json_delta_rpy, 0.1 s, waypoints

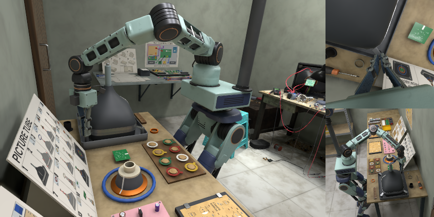R 590 -45 73, 0 0 -100, -52 85 0, 7. Base. Camera 674 794 480, -44 -83 -34, -89 45 6

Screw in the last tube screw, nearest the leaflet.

{"arm": {"position": {"x": -1.3, "y": -0.8, "z": -0.1}, "rotation": {"roll": 0.0, "pitch": 0.0, "yaw": 6.3}, "grip": 0.11}, "base": {"forward": -0.3, "left": 0.0, "turn_left": 0.0}}
